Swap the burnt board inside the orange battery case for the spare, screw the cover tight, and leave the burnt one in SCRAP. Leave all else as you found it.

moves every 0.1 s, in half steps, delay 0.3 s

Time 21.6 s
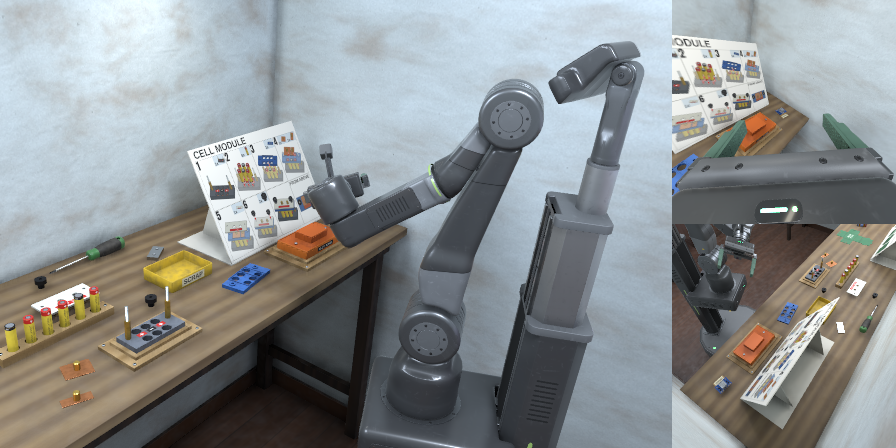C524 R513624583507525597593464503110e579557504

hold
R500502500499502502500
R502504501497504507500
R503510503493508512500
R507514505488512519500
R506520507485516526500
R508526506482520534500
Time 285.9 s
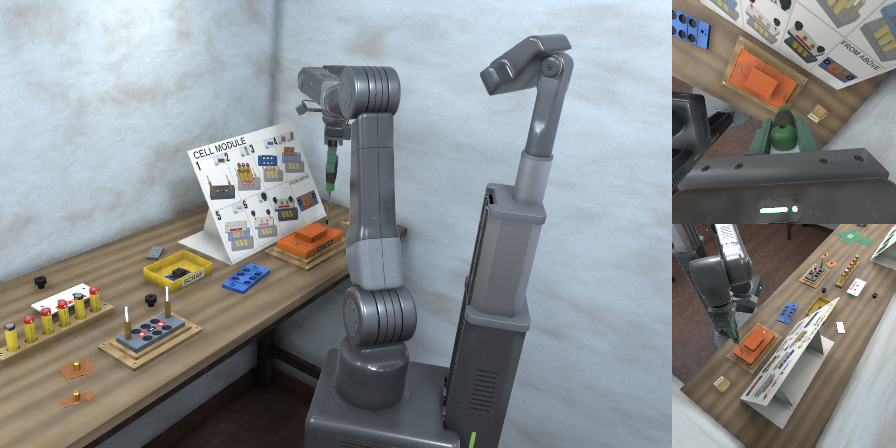C524 R509637644500600500487500599031e523564553

R499498497502390501500
R499498497502388501500
R500498496501388498500
R499498497501390498500
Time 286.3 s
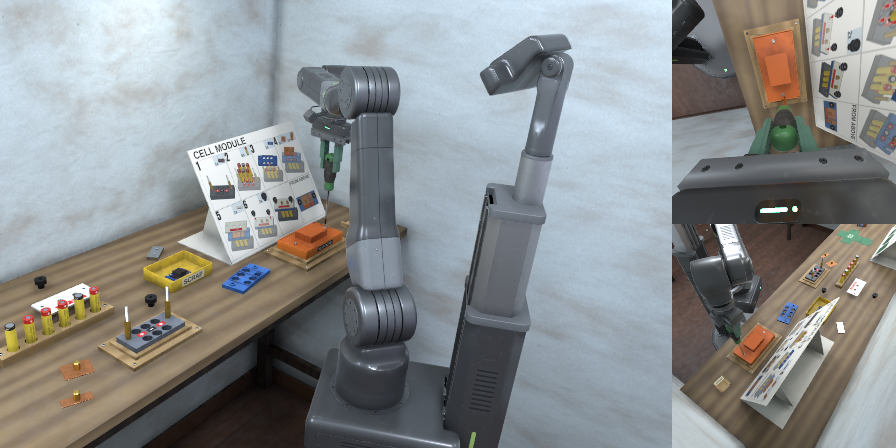C524 R509637644500600500417500555031e523564553

R499498497500390500500
R500498496500388500500
R500498496501388498500
R502498496501388498500
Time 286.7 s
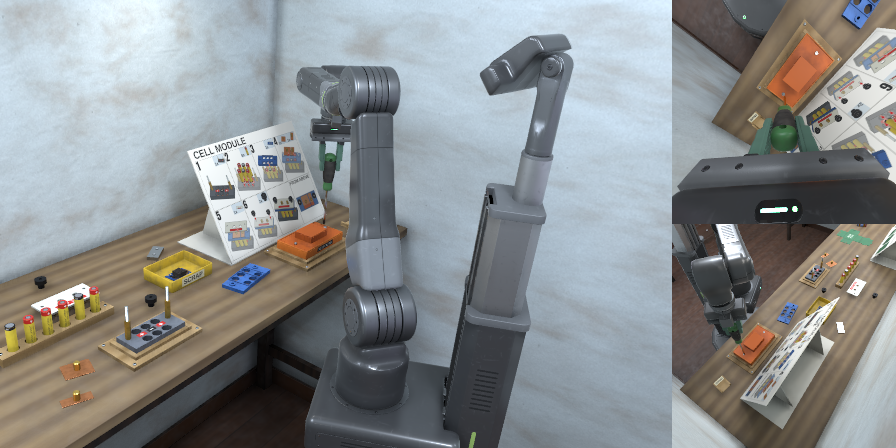C524 R508637644500600500404500473031e523564553

R502498496500388500500
R502498496500390500500
R502498496500390500500
R501498498500388500500
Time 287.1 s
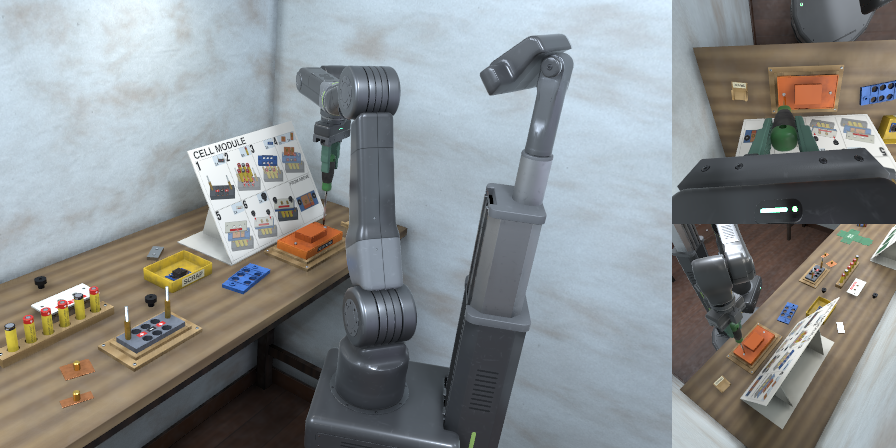C524 R508637643500600500448500414031e523564553

R501500498502396501500
R501508498502436501500
R502514496500486500500
R499510497500544500500
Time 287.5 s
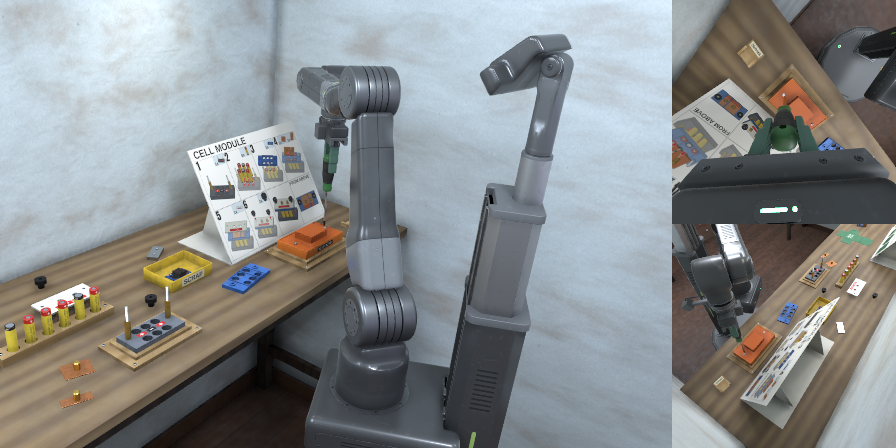C524 R509637643500600500540500408031e523564553

R499510497498590499500
R498510499498610499500
R498510499500614500500
R498510499500614500500
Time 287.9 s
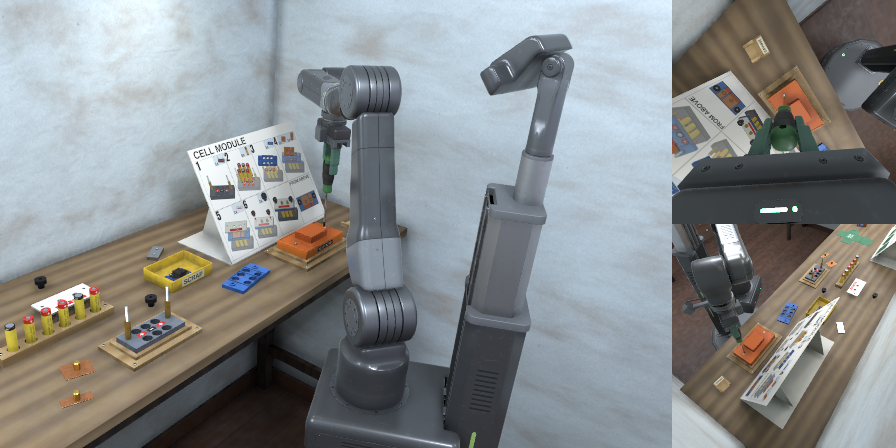C524 R509638643500600501534501406031e523564552

R498510499499614502500
R498510499499614502500
R498510499499614502500
R497510501499614502500
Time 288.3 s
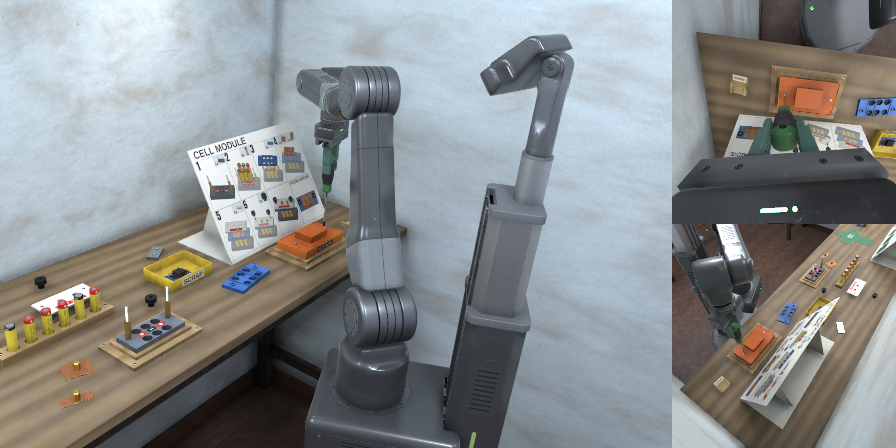C524 R509638643500600501452501412031e523564553

R497510501501614503500
R498510499501612503500
R500510500501612503500
R499510502501614503500
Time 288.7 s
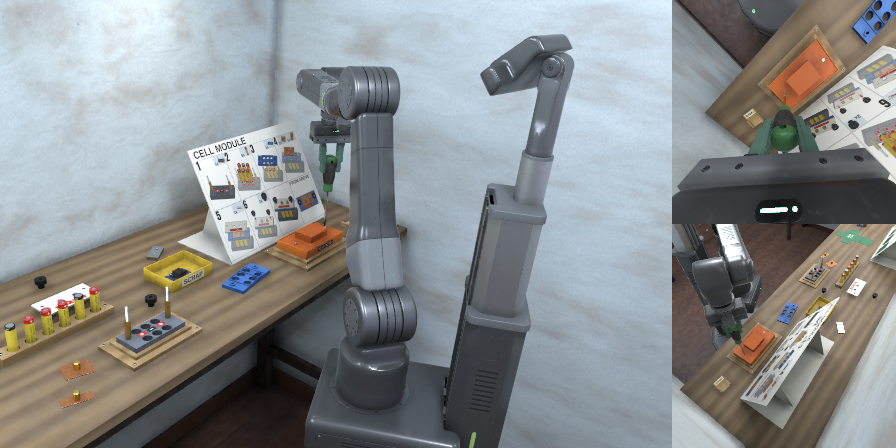C524 R509638643501600500402501479031e523564553

R499510502502614501500
R500510500502614501500
R501510498502614501500
R501510498501614498500
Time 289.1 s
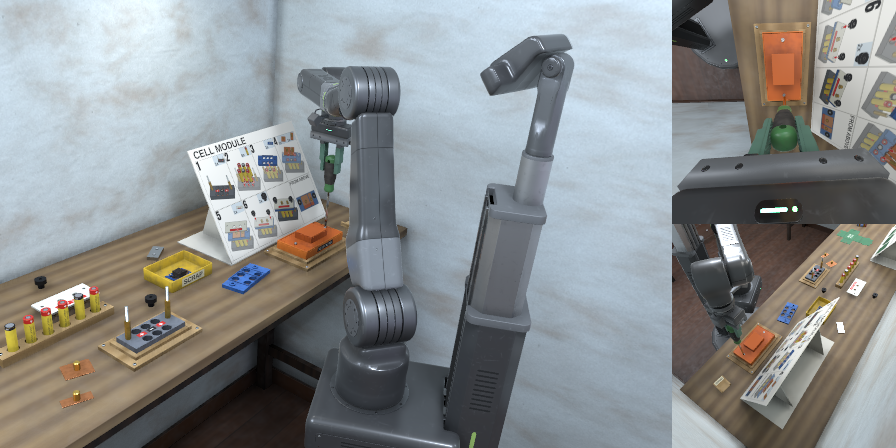C524 R509638644500600499420500560031e523564554

R501510498501614498500
R503510497499614497500
R503510497498614499500
R502510494498614499500
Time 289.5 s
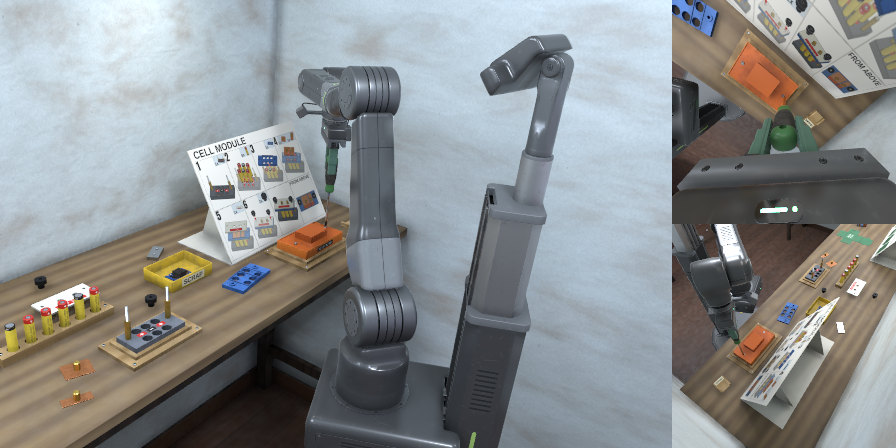C524 R509638644499600501493499600031e523564553

R500510494498606499500
R500510494496566498500
R498508495496524498500
hold
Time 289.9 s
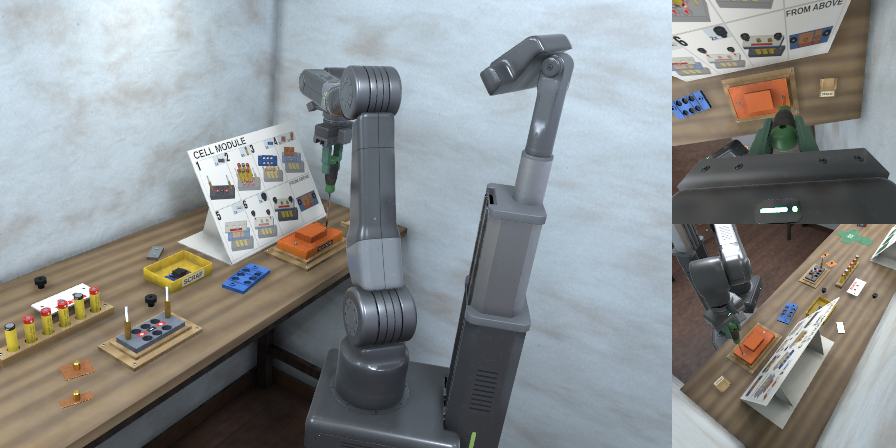C524 R509638644499600502570500571031e523564553

R499498497
hold
R501492498
R500486500500492500500
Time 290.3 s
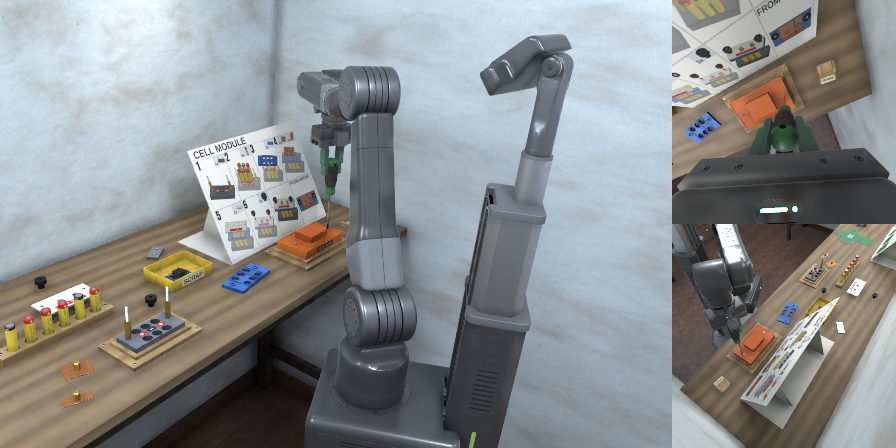C524 R509639643501600500583499556031e523564553

R500488500500452500500
R500496500500410500500
R500500500500394500500
R498500499500390500500
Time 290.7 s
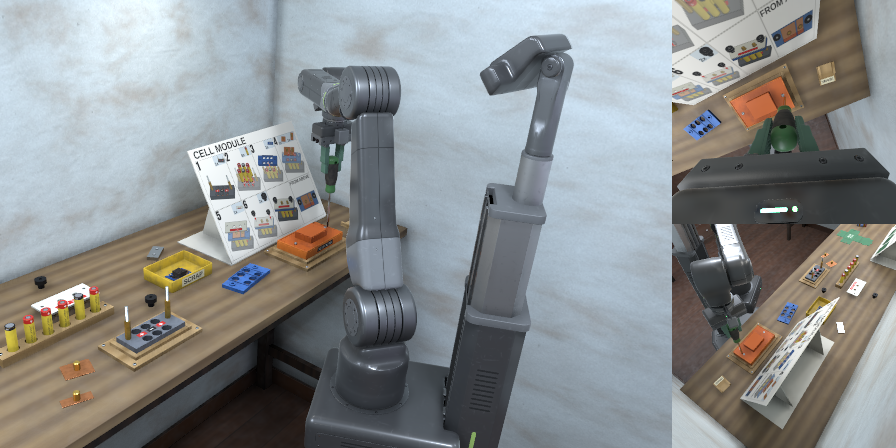C524 R509638644500600500578500562031e523564553

R498498499500388500500
R498498499500388500500
R496498498500390500500
R496498498500390500500
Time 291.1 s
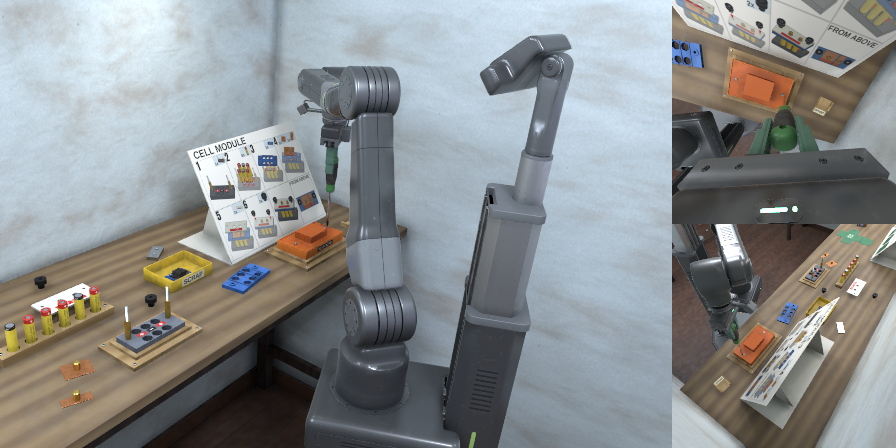C524 R509638644500600500519500598031e523564553

R497498497500388500500
R497500497500388500500
R500498496500388500500
R500498496500388500500
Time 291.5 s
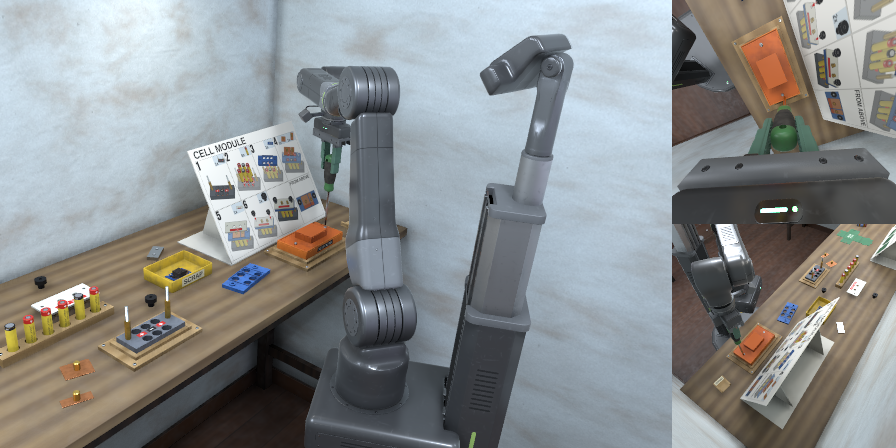C524 R509638644500600500430500572031e523564553

R500498496501390498500
R500498496501390498500
R500498496500388500500
R500498496500388500500
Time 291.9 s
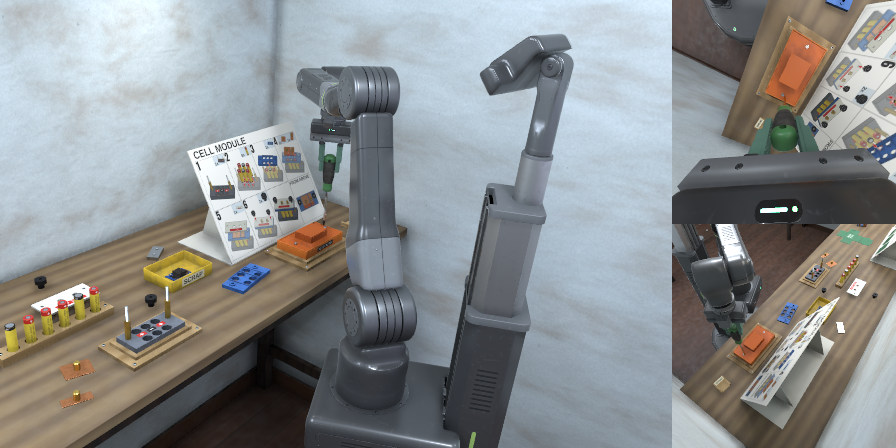C524 R508638644500600500400500494031e523564553

R502498494500390500500
R502498494500388500500
R502498496502388501500
R503498497502390501500
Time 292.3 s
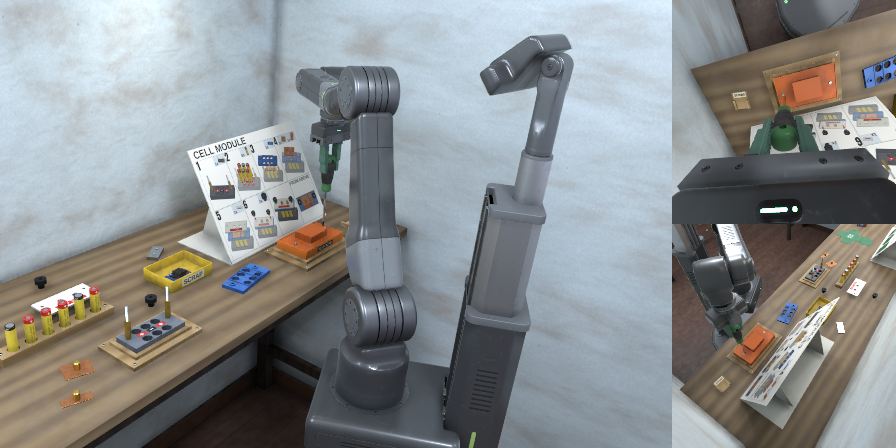C524 R508638643500600500439500421031e523564553

R503498497500390500500
R503500497501396498500
R501508498501436498500
R499514497500486500500
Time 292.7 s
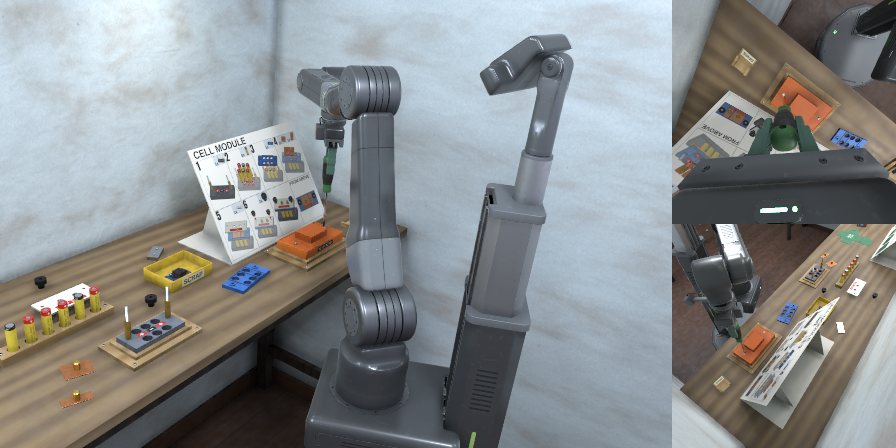C524 R509638643500600500520500402031e523564552

R499514497500544500500
R498514499499590502500
R496516500499610502500
R494516500499614502500
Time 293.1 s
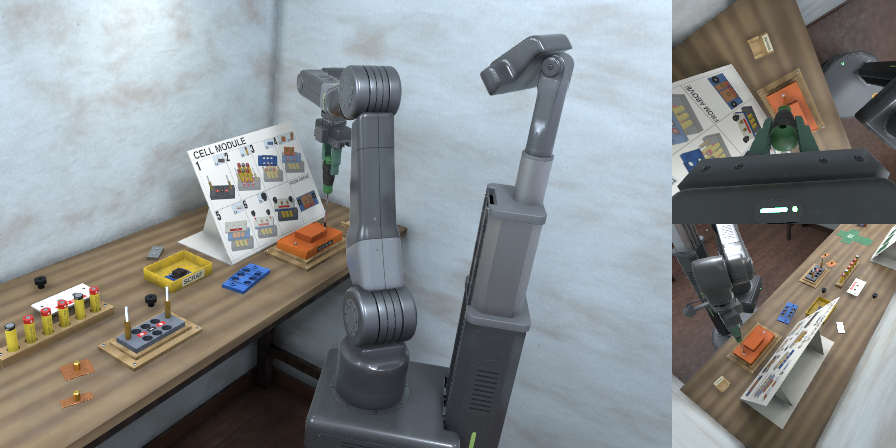C524 R509638643500600501550501413031e523563552

R496516500501614503500
R495516502501614503500
R497516503501614503500
R496516505502614501500
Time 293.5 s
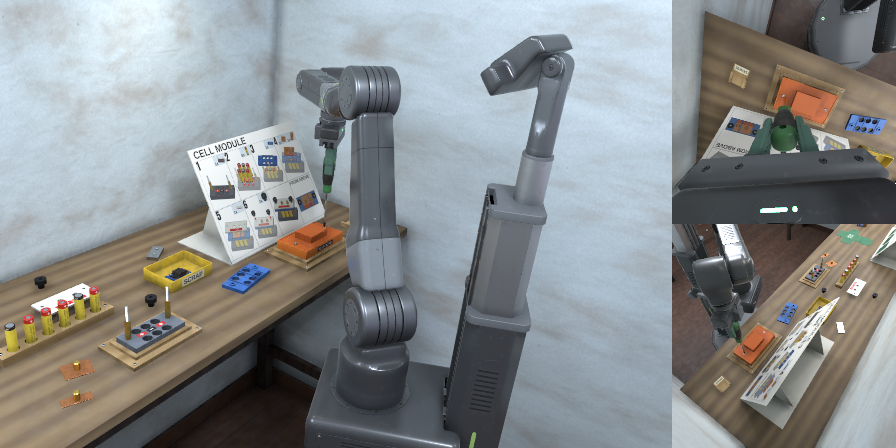C524 R509638643501600500472500404031e523564553

R496516505502614501500
R498516504502614501500
R500516504502614501500
R500516504502614501500
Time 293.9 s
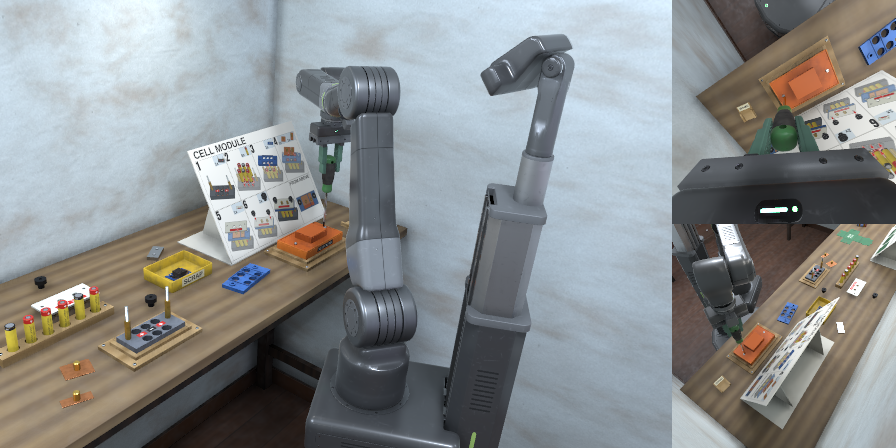C524 R508638643500600499409500459031e522564553

R500516504503614499500
R501516503503614499500
R502516501503614499500
R502516501503614499500
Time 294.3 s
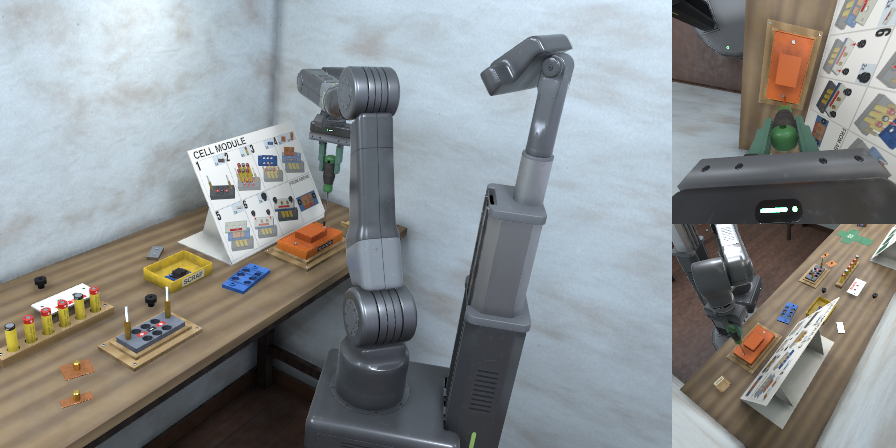C524 R508638644500600499409500542031e522564554

R504516502501614498500
R504516502501614498500
R503516499501614498500
R503516497501614498500
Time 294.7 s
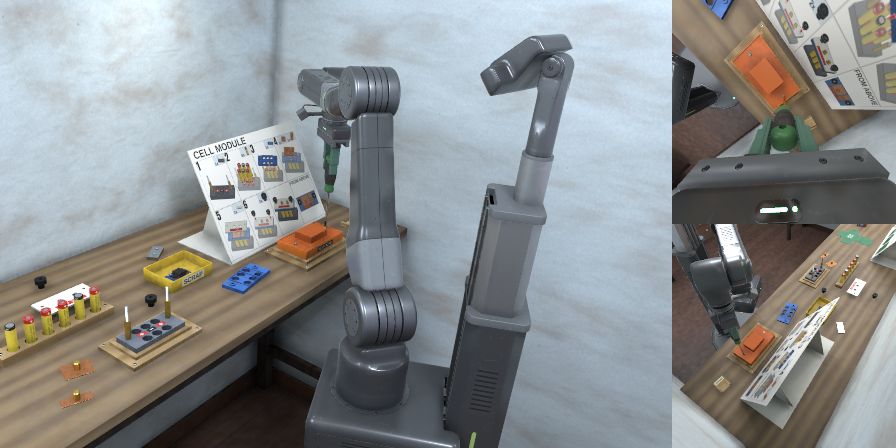C524 R509638644499600500472500596031e523564554

R503516497501614498500
R501516498499606497500
R501516498499566497500
R501516498499524497500
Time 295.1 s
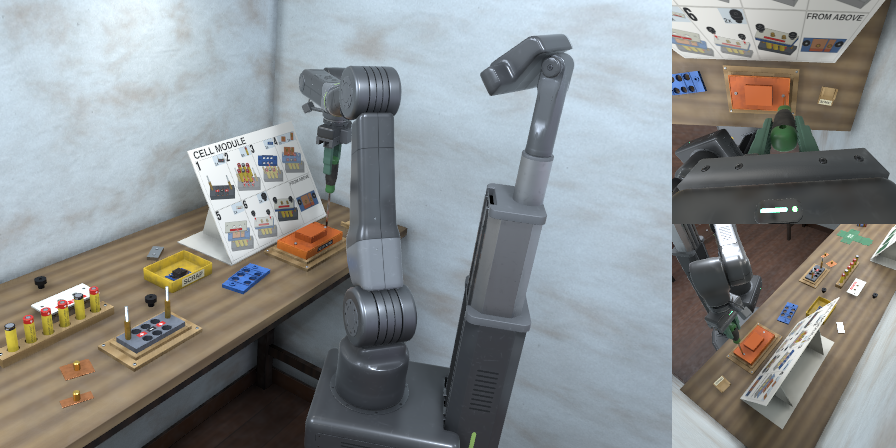C524 R510638644499600501554500584031e523564553

hold
hold
R501506498
R501498498501494498500
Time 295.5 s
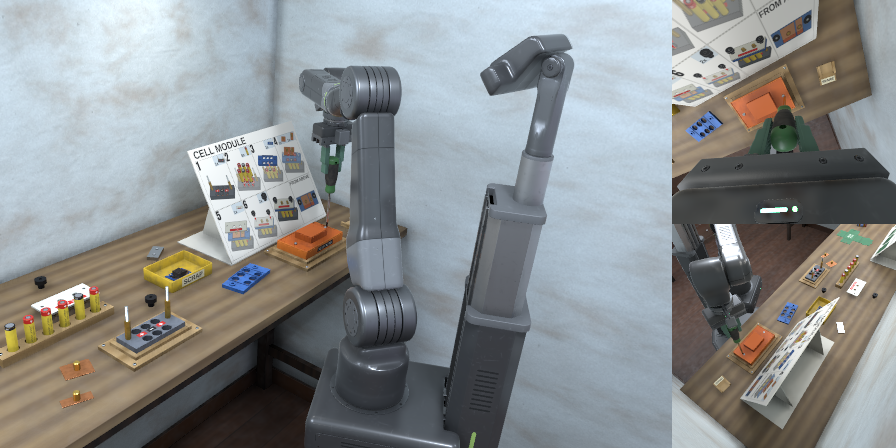C524 R510638643499600501582500557031e523564553

R500496500501454498500
R498496499501412498500
R496496498500394500500
R498496499500390500500
R498498499500388500500
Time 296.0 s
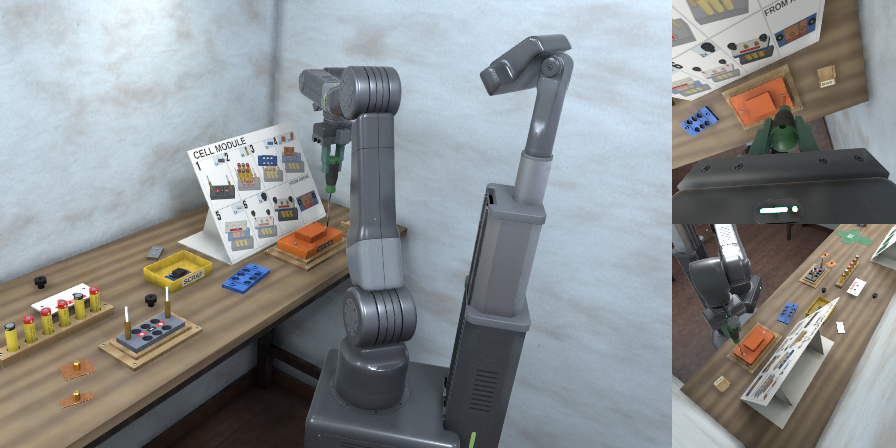C524 R510638644500600501573500569031e523564553

R498500499500388500500
R496500498500388500500
R496498498500388500500
R497498497501390498500
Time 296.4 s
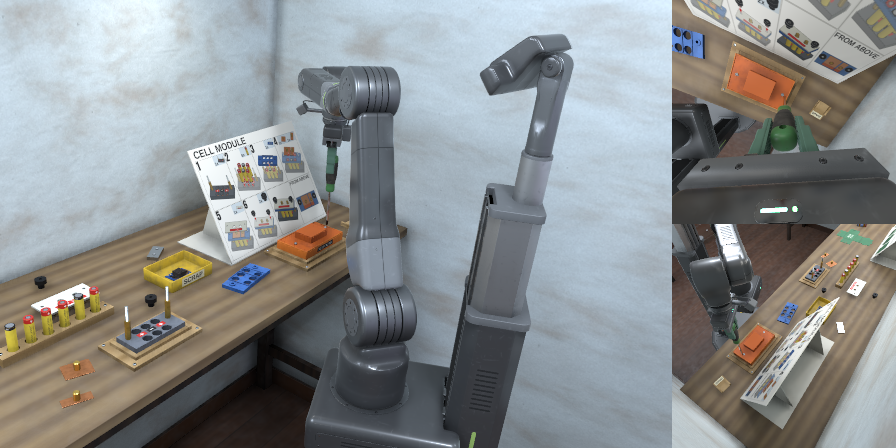C524 R509638644500600500498500600031e523564553

R499500497501390498500
R500500496500388500500
R500498496500388500500
R500498496500390500500
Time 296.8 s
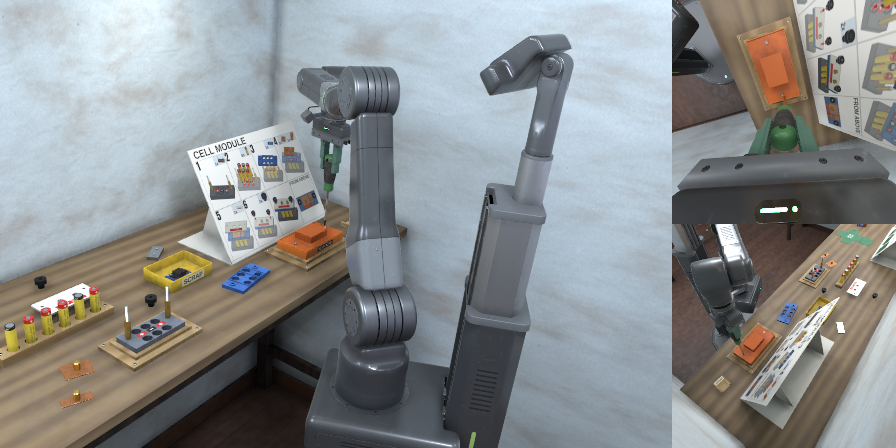C524 R508638644500600500423500564031e523564553

R498498495500390500500
R500498496500388500500
R502498496501388498500
R502498496501388498500
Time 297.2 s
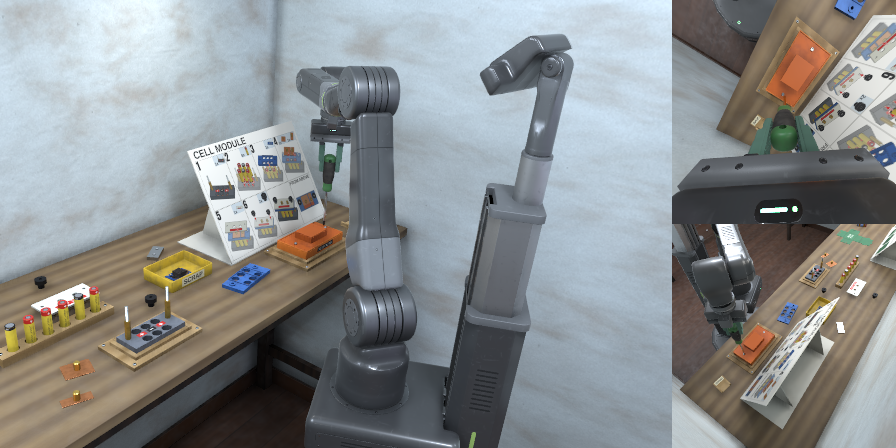C524 R508638644500600500400500494031e523564553

R502498494500388500500
R502498494500390500500
R502498496502390501500
R503498497500388500500
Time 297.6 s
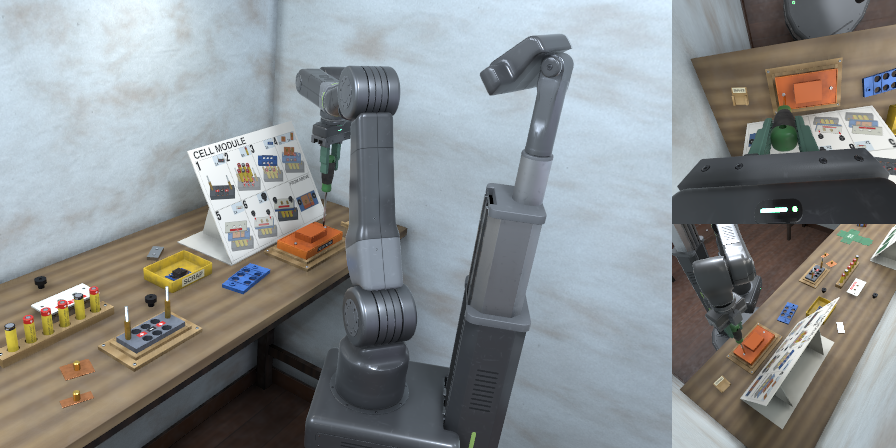C524 R508638643500600500439500421031e523564553

R503500497500396500500
R501508498500436500500
R501514498500486500500
R499514497500544500500
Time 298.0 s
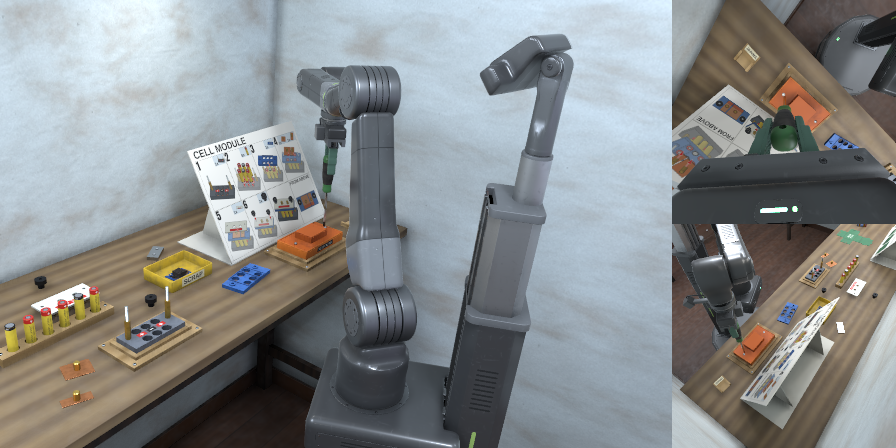C524 R509638643500600500530500405031e523564552

R498514499500590500500
R496514500500610500500
R496514500500614500500
R496514500502614501500
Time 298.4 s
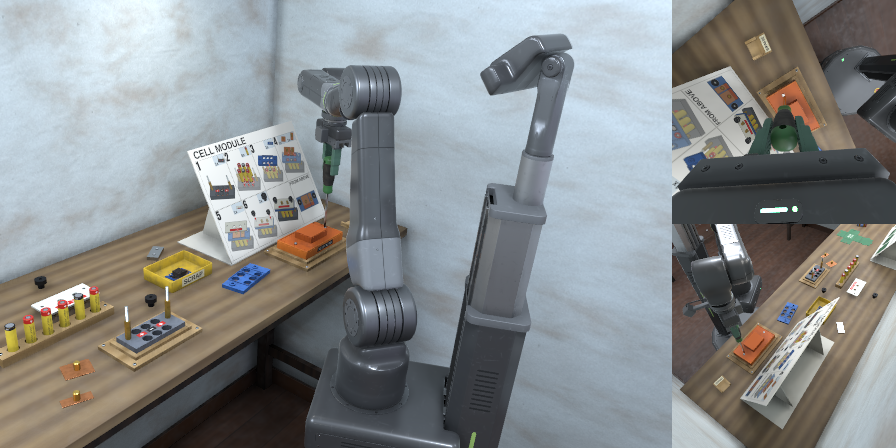C524 R509638643500600500543501410031e523564552

R495514502502614501500
R497514503502614501500
R498514504502614501500
R498514504502614501500
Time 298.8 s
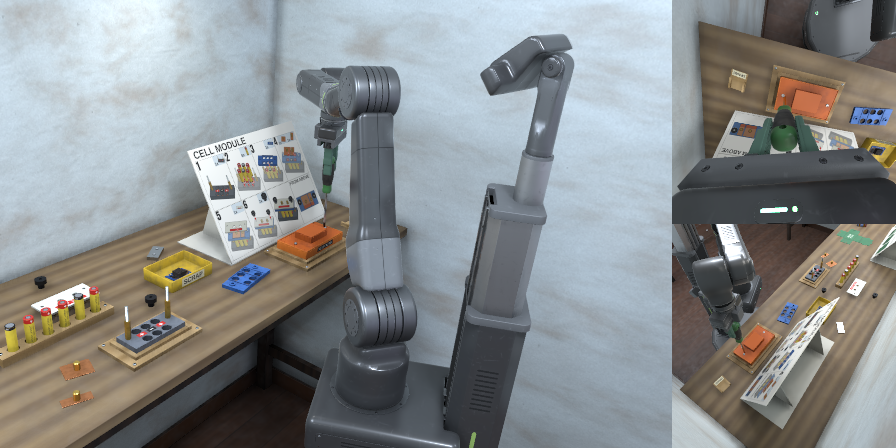C524 R509638643500600500462500408031e523564553

R498514504502614501500
R500514504502614501500
R500514504502614501500
R501514503503614499500
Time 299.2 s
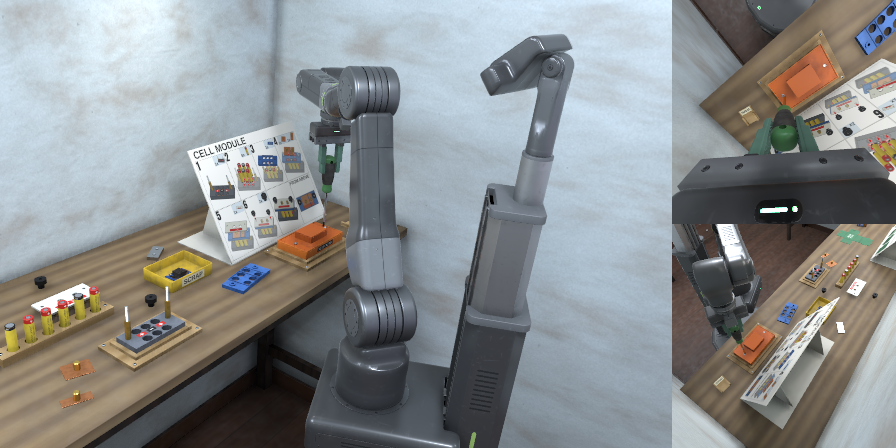C524 R508638643500600500405500469031e522564553

R501514503501614498500
R504514502501614498500
R504514502501614498500
R504514500501614498500
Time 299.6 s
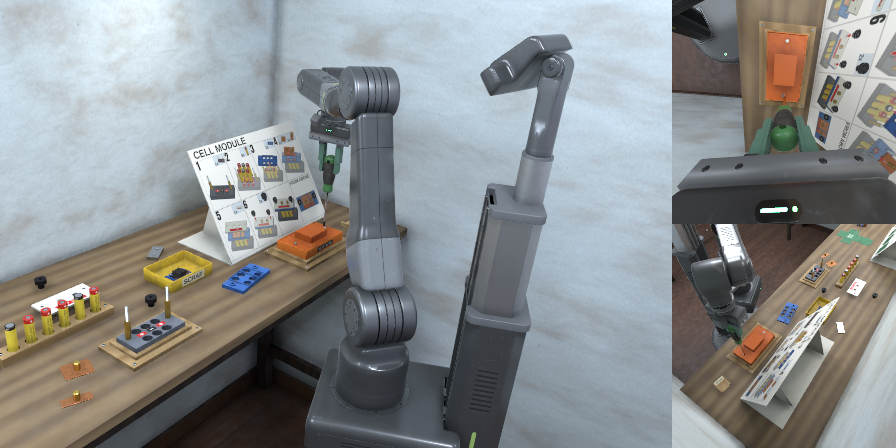C524 R508638644499600500414500551031e523564554

R503514499501614498500
R503514497501614498500
R502512494499614497500
R502504494498612499500
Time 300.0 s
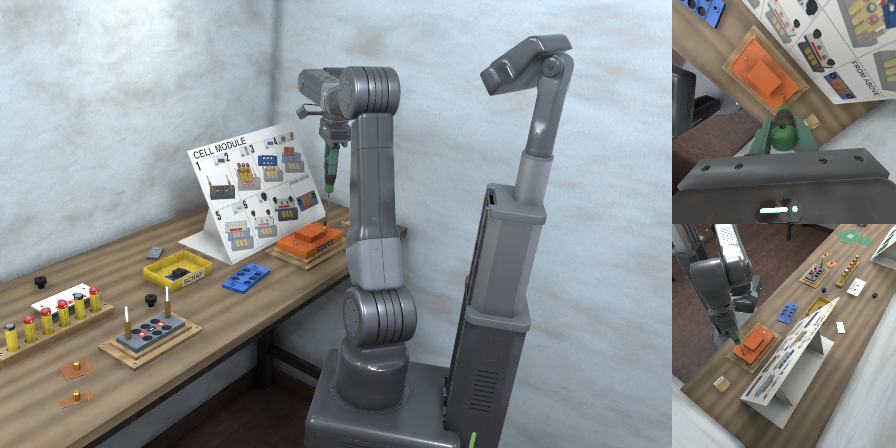C524 R509638644499600500482500598031e523564554

R502504494498604499500
R500504494498566499500
R500504494498524499500
hold
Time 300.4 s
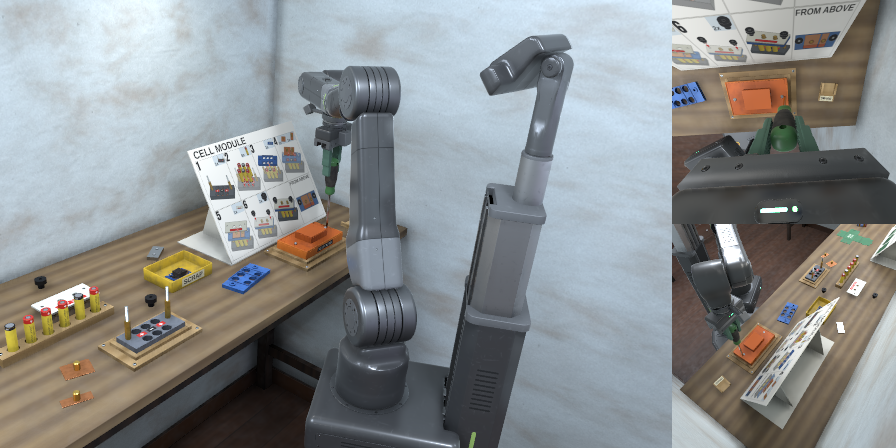C524 R509640644500600502563499578031e523564553

hold
R500496500
R498488504496494498500
R497488503498454499500
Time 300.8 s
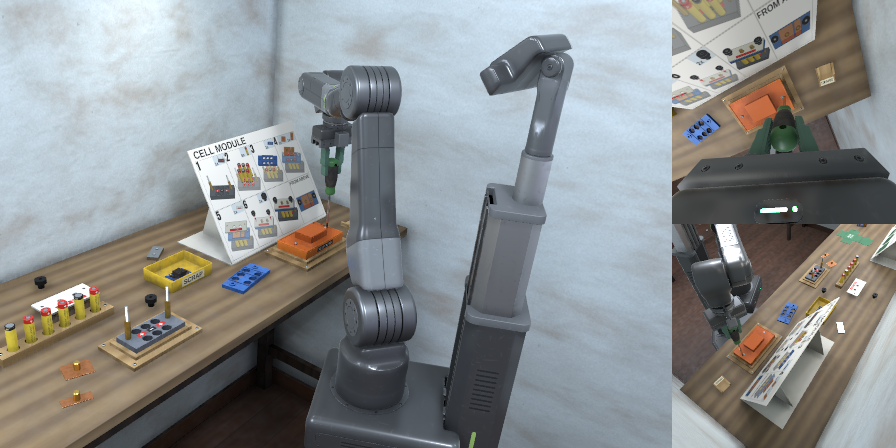C524 R510640644500600502582499557031e523564552

R496494500500410500500
R494498498500392500500
R495500496500390500500
R495498496500390500500
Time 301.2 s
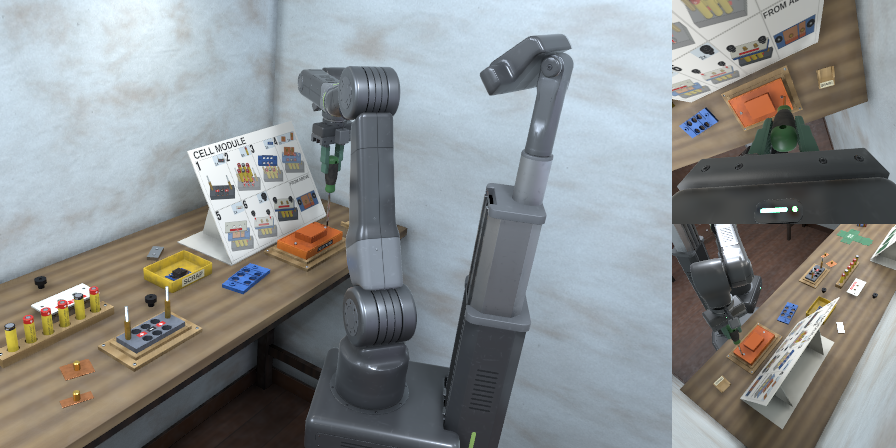C524 R509638645500600501573500568031e523564554

R495498496500388500500
R498498495500388500500
R499500493500388500500
R499498493501388498500
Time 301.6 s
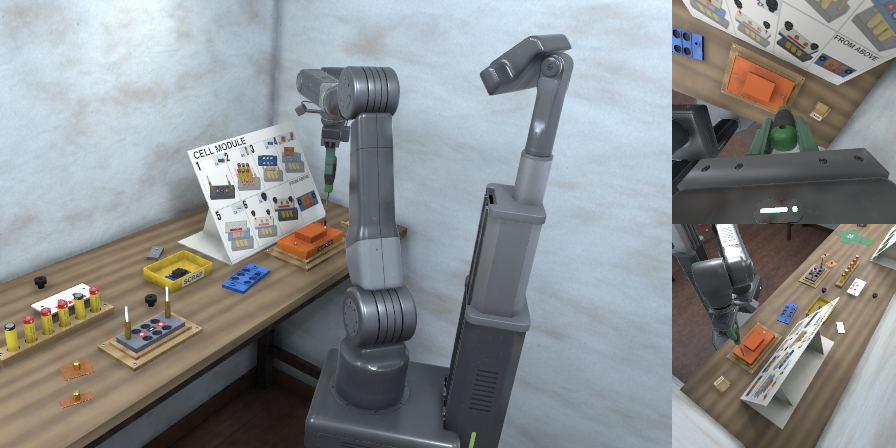C524 R508638644500600500498500600031e522564554

R500498494501390498500
R500498494500390500500
R502498494500388500500
R502498494500388500500
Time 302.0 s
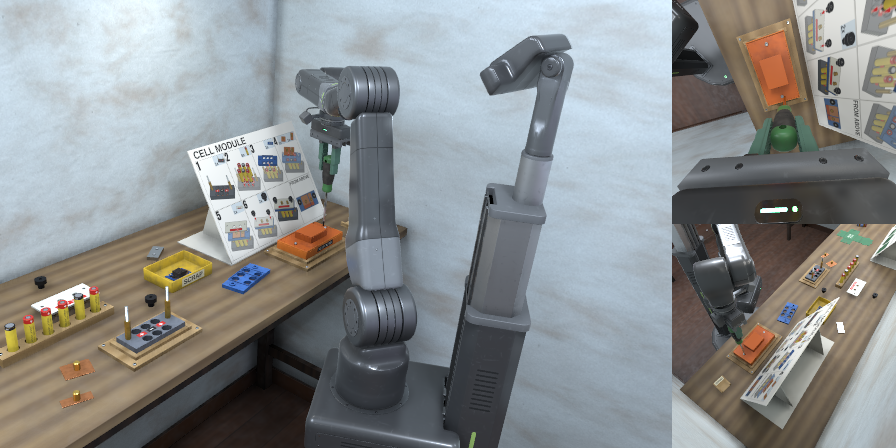C524 R508638644500600500423500563031e522564553

R502498494500390500500
R504498495501390498500
R506498496501388498500
R506498496500388500500
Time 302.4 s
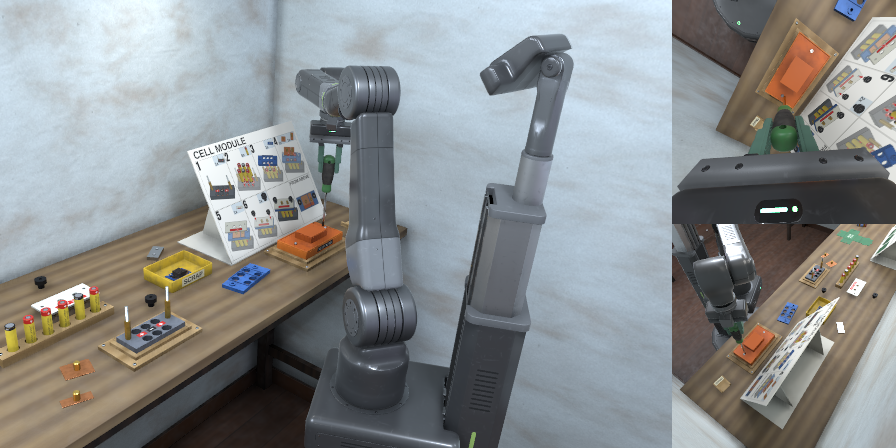C524 R508638643500600500401500483031e523564552

R505498498500388500500
R504498500500388500500
R503500499500390500500
R503500499500390500500
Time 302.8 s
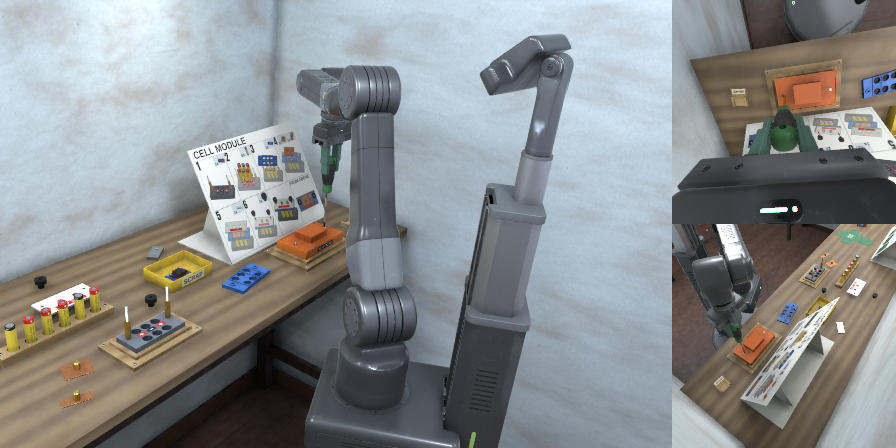C524 R509638642500600500448500415031e523563552

R504500502502396501500
R502506501502436501500
R501514498500486500500
R499516497501540498500
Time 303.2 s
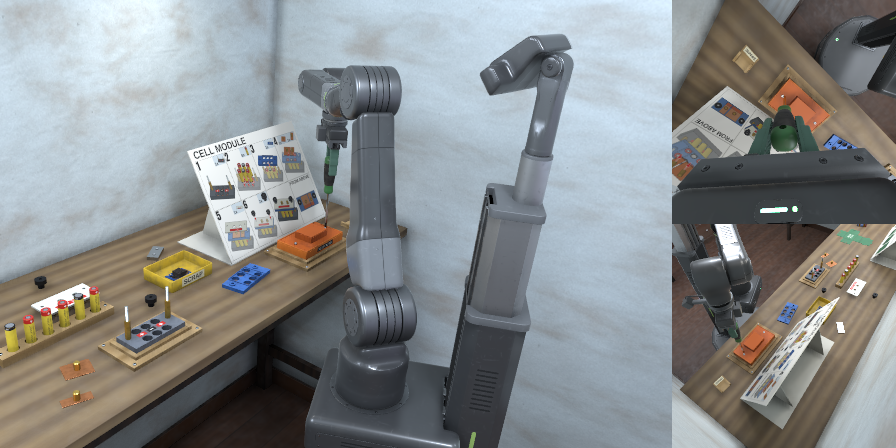C524 R510638642500600500530500405031e523564552

R497516497500582500500
R495516496500600500500
R495516496498604499500
R494516498498604499500
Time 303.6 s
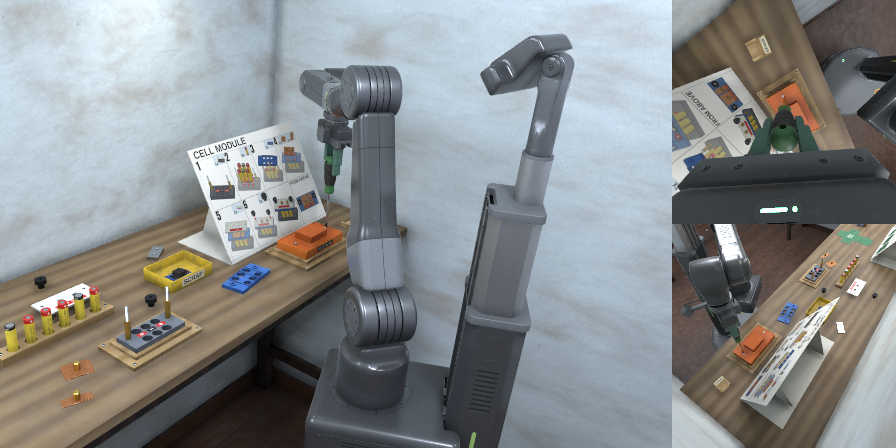C524 R510638643499600501544501410031e523563552

R494516498500604500500
R494516500500606500500
R494516500499606502500
R495516502499604502500
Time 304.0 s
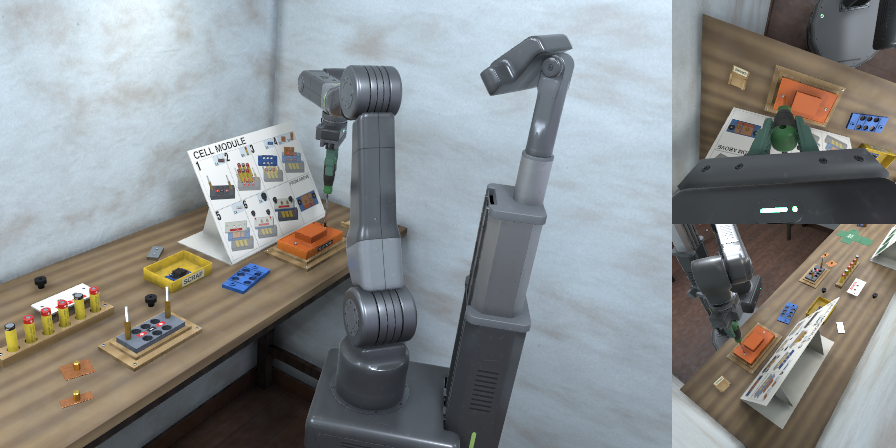C524 R509638642500600501470501405031e523563552

R495516502499604502500
R495516502500604500500
R495516502502598501500
R497516503502562501500
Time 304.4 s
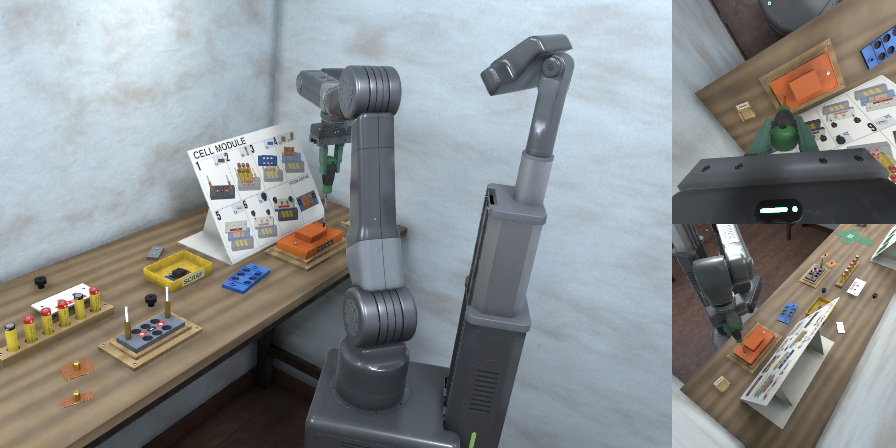C524 R509638642500600500411500454031e523564552

hold
hold
hold
R497516501502520501500
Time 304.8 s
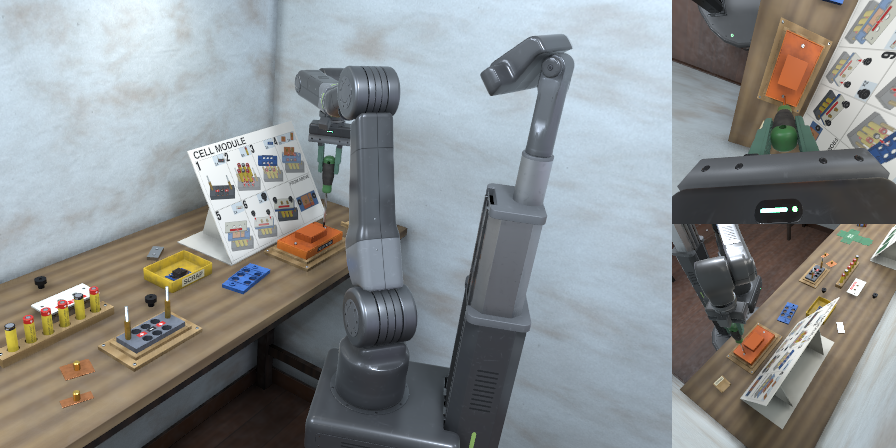C524 R508638643501600500401501517031e522564553

R497516501502536501500
R497516501502540501500
R498516504502540501500
R498516504502540501500
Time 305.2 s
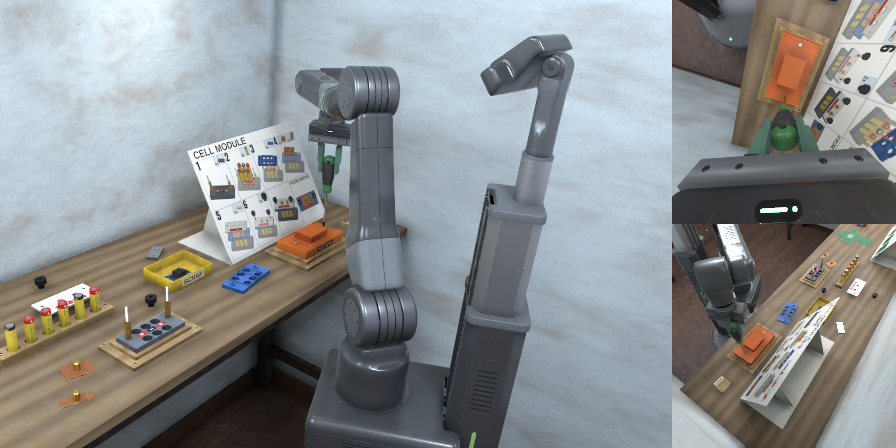C524 R508638643500600500403500523031e522564553

R498516504502540501500
R499516502502540501500
R499516502502540501500
R498516504502540501500
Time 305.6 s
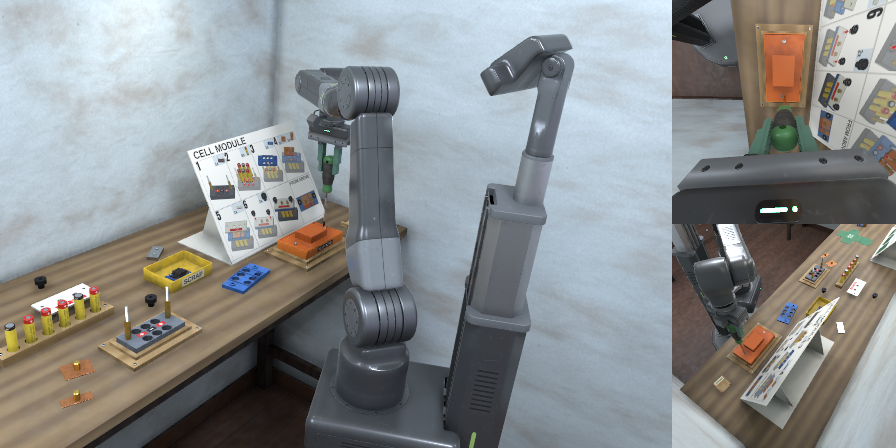C524 R508638643500600500414500550031e522564553

R498516504502540501500
R498516504502542501500
R499516502502542501500
R499516502502540501500
